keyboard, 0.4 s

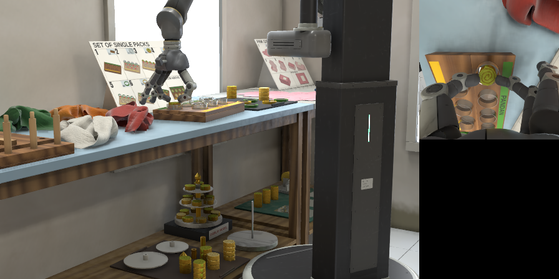R -125 214 2015, 0 100 -1, -88 1 48, 29, tips 0 -30 158, 30 105 171, 0 22 160, -30 105 171. Base. Camera 277, 0 17 99, 100 1 0

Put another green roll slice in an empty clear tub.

> r19 z29 thumb 0 -10 8 index 0 14 -9 middle 0 17 10 ring 0 13 -8
